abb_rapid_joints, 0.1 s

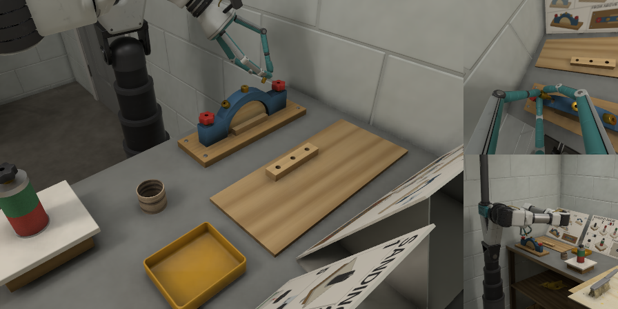R joints 84 15 -88 123 -134 71 30, 407 218 130, 44 53 -73, 2 -81 -58, 10, tips 0 -7 196, 14 5 198, -11 3 198. Torso joints 372. Camera 1062 -261 517, -69 39 -62, 52 85 -4
MoveAbsJ [84.0,14.8,-88.1,122.9,-133.9,71.4,29.9], vmax, fine, tool0;
g_MoveTo 9.5;
Set_thumb [0.0,-7.4,196.0];
Set_index [13.8,4.6,198.4];
Set_middle [-11.2,2.8,198.0];
Set_torso [372.2];

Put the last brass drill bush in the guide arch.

MoveAbsJ [83.2,14.9,-88.7,123.0,-135.3,70.6,29.7], vmax, fine, tool0;
g_MoveTo 0.0;
Set_thumb [0.0,-4.4,195.1];
Set_index [-2.6,0.2,193.1];
Set_middle [5.7,-0.6,192.0];
